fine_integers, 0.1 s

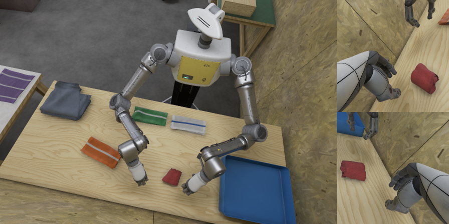R 725 -214 183, 0 0 -100, 83 56 0, 35, tips 14 25 134, 25 77 135, 7 76 135, -11 76 131. L 730 56 182, 0 0 -100, -79 62 0, 39, tips 14 -23 134, 25 -78 135, 7 -78 135, -11 -79 131. Base. Camera 772 -131 1150, -43 0 -90, -15 99 8
72509,-21380,18294,-14787,-27704,8,3529,1438,2493,13385,2509,7658,13513,655,7626,13515,-1149,7640,13106,73033,5598,18159,13709,-28262,-13,3851,1408,-2338,13431,2493,-7786,13530,674,-7832,13540,-1143,-7855,13128,0,0,0

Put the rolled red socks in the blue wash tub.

72524,-21386,18278,-14785,-27700,11,3515,1406,2508,13383,2495,7620,13480,653,7664,13510,-1146,7644,13103,72669,5108,17528,11994,-29028,-26,5658,1206,-1276,13431,2493,-8854,13531,674,-8893,13541,-1143,-8916,13128,11,-1,0
